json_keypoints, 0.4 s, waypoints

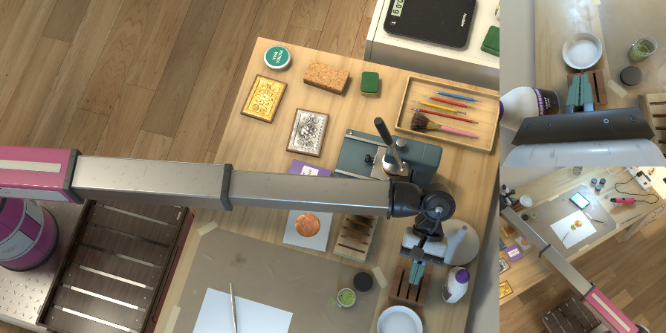R 1135 84 91, -1 -79 -62, -100 1 1, 0. Camera 1011 -326 1685, -18 33 -93, 95 30 -8
{"arm": {"points": [1136.3, 178.5, 164.6, 1145.2, 83.9, 90.7, 1125.1, 84.0, 90.8]}}

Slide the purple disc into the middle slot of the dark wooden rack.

{"arm": {"points": [1135.2, 178.8, 161.3, 1145.4, 84.1, 87.7, 1124.9, 84.1, 87.7]}}
